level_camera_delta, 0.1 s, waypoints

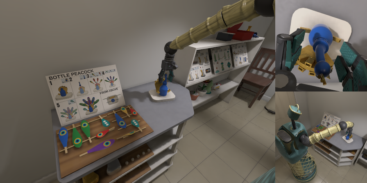R 229 430 851, 0 100 -2, -97 0 -25, 68. Base. Camera 1376, 2 54 84, 100 -4 0

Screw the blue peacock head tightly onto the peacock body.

R500500500500450500501 B500500500
